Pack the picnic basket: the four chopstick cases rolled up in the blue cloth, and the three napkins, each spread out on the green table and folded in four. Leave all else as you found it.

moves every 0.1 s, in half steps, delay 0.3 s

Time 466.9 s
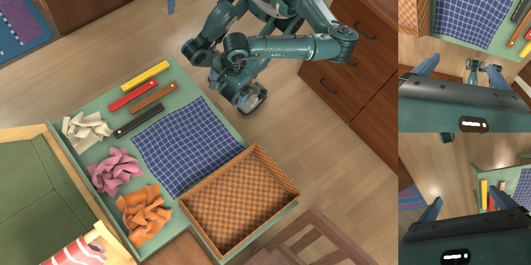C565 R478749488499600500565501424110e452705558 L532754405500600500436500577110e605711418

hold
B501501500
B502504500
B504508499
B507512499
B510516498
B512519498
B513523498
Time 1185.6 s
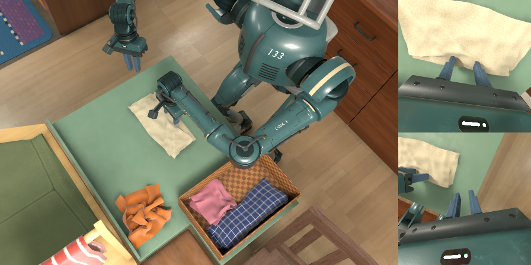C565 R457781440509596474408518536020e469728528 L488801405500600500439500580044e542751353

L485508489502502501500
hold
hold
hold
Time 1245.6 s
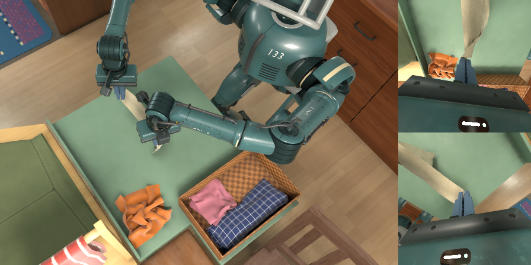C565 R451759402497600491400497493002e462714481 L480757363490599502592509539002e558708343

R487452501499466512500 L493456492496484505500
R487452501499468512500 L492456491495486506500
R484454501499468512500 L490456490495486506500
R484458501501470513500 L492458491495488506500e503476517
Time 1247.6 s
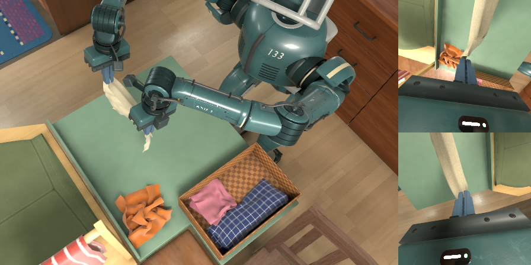C565 R446736401487598483422479441002e465705480 L475735361480598493579520558002e558698350

hold
hold
hold
R494506501 L498504493496498499500
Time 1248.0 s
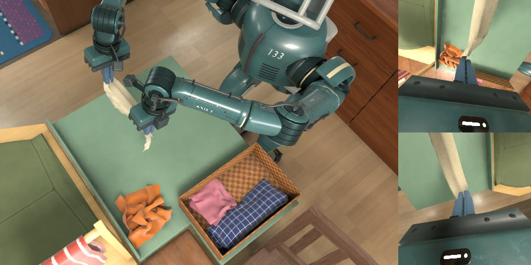C565 R446736401487598483422479441002e465705480 L476735361480598493579520558002e558698350

R491510498502502504500 L493510492494498501500
R486520492503502510500 L487520491492498501500
R485528489501504513500 L485528489487498501500
R490538493498504513500 L490538493486498505500
R500544500495502514500 L500544500487500511500
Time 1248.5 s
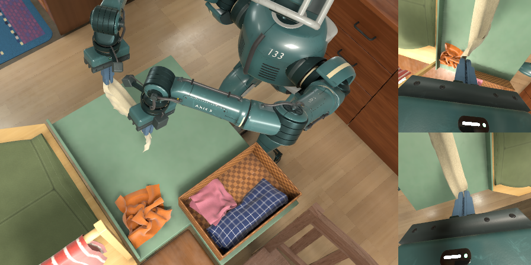C565 R445737400486598483422479441002e465706480 L475736361480597491578522559002e557698350

R511544508492500514500 L512544507489500512500e525494479
R519542514493500512500 L521542513490500510500
R523538519494502508500 L524538518493500510500
R526538519495502506500 L527538517495500506500
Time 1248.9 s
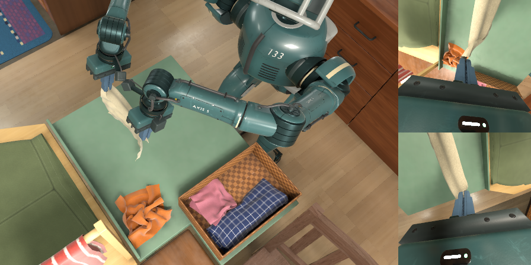C565 R443744399477596482424470442002e464708481 L473743360476595482576530557002e557699349

R529536521496502505500 L530536520496500505500
R531536522496500505500 L532534521498500503500
R532534524498500503500e500504530 L533532522498500503500
R532530524499500502500 L533530522498500503500
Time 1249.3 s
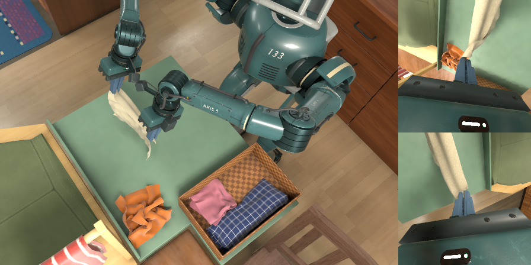C565 R448752402469592477426462444002e463711489 L477752364469592477574539556002e562698345

R532528524499502502500 L533528522
R533530526499502502500 L532526524497500500500e507492500
R531530525498500503500 L532528524497500500500e506490502
R532530524 L532530524e504494501
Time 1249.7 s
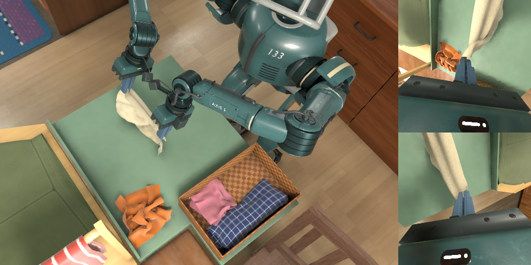C565 R455759407467591475428459445002e462712495 L484759368466591475572542555002e565698343

R531530522499500502500 L532532521499500502500
R531532522 L532532521
R531532522499500502500 L532532521499500502500
R529532524 L531532522499500502500
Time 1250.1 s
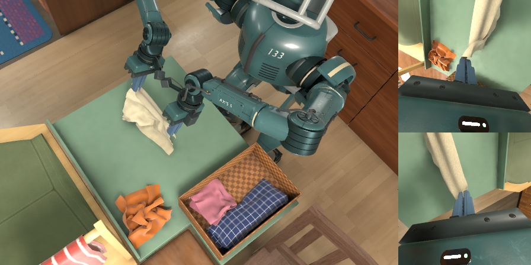C565 R462765412465590474428456446002e462714499 L491765374465590474572544554002e566697343

R529532524499500502500 L531532522499500502500
R529534521 L531532522
R529534521 L532534521497500500500
R529534521499500502500 L530534520e487500511
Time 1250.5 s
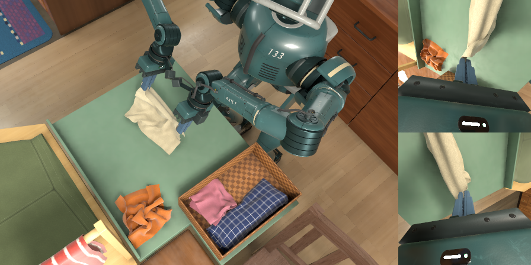C565 R468772417464589473429455446002e462717502 L497772378464589473571545554002e566697343

R529534521e499508502 L530532520e487502511
R531534522 L529534521e484506508
R529532521 L530536520e481508509
R525534521 L530536520
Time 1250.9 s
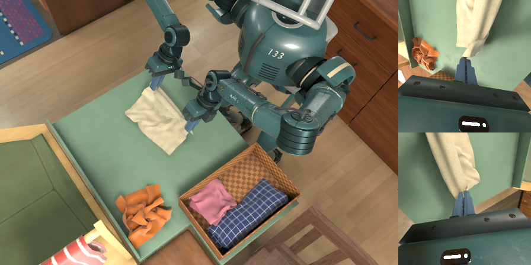C565 R474780422463589472429454446002e461720504 L504779383463588472571547553002e564698344

R515524513503502500500 L529534521501500498500
R506510505 L526532519
R502502501 L517520510
hold
